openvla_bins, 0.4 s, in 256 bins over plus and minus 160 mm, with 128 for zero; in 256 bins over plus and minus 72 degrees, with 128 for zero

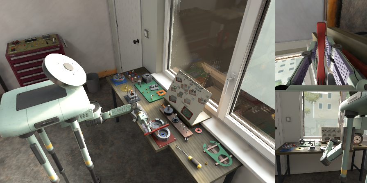R 89 309 1493, 43 74 -51, -9 60 80, 20. Base. Camera 1209, -4 -80 -60

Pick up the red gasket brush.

128 128 128 128 128 128 96 128 128 128
